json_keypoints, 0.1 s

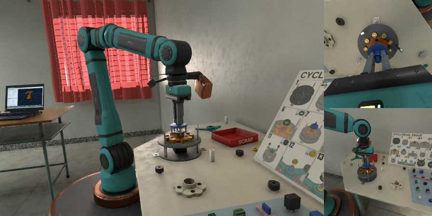R 410 -230 119, 0 0 -100, -48 88 0, 18. Camera 491 -923 282, -19 97 -17, 98 18 -6
{"arm": {"points": [410.1, -229.9, 238.6, 419.1, -247.1, 118.6, 400.8, -213.4, 118.5]}}

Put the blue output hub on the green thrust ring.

{"arm": {"points": [410.9, -230.3, 232.4, 415.5, -239.3, 112.4, 406.0, -221.7, 112.4]}}
